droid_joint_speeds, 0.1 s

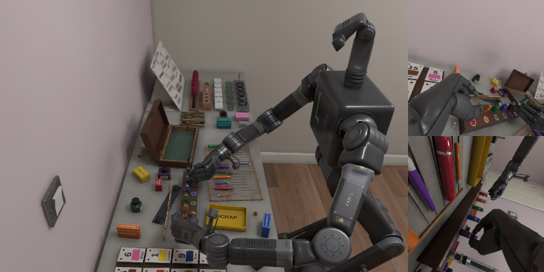R joints 34 20 -55 97 11 -31 -47, 551 27 75, 91 1 -40, -1 100 1, 4, tips 15 33 125, 16 60 126, 7 45 63, -10 43 56, -22 42 51. L joints 35 50 -38 71 132 -43 -8, 557 260 107, 1 -93 -37, -100 -1 -2, 12, tips 15 -28 125, 15 -66 125, 6 -43 74, -10 -41 66, -21 -39 60. Torso joints 313. Base. Camera 493 1087 980, 0 -83 -56, -100 -2 2

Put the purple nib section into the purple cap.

[0.00, 0.00, 0.00, 0.00, 0.00, 0.00, 0.00, 0.95, -0.002, -0.011, 0.002, 0.000, 0.000, 0.000, 0.000, 0.000, 0.000, 0.000, 0.000, 0.000, 0.000, 0.000, 0.000, 0.00, 0.00, 0.00, 0.00, 0.00, 0.00, 0.00, 0.88, 0.000, 0.000, 0.000, 0.000, 0.000, 0.000, 0.000, 0.000, 0.000, 0.000, 0.000, 0.000, 0.000, 0.000, 0.000, 0.000, 0.000, 0.000, 0.00]
